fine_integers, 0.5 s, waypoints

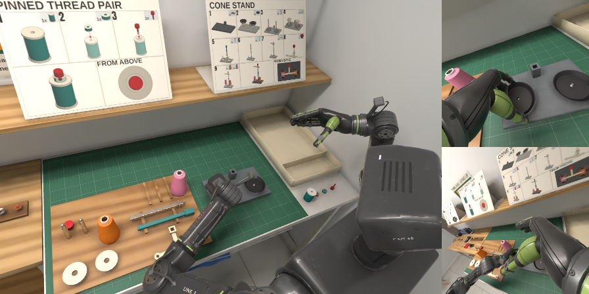R 357 -202 1183, 16 90 -42, 99 -17 0, 96, tips 15 -12 123, 21 106 124, 4 106 125, -13 107 122, -28 104 102. L 467 -34 844, 0 -35 -94, -100 3 -2, 58, tips 13 5 125, 16 -93 126, 6 -45 63, -10 -43 56, -22 -42 51. Base. Camera 43 415 1681, 53 -48 -70, -56 -81 14
35727,-20174,118259,-16703,-14076,-10726,9600,1496,-1202,12307,2110,10571,12422,396,10625,12529,-1254,10675,12161,-2815,10440,10220,46680,-3419,84437,19895,-20668,3823,5847,1326,454,12489,1608,-9306,12601,615,-4480,6270,-975,-4277,5618,-2195,-4223,5106,0,0,0

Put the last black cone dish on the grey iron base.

35718,-20166,118261,-16712,-14087,-10721,9600,1493,-1193,12310,2113,10562,12425,393,10616,12531,-1256,10666,12164,-2815,10434,10224,46663,-3439,83833,19891,-20666,3827,4337,1527,-1146,12689,1588,-7549,12694,615,-4482,6262,-995,-4222,5581,-2146,-4178,5108,-12,17,3
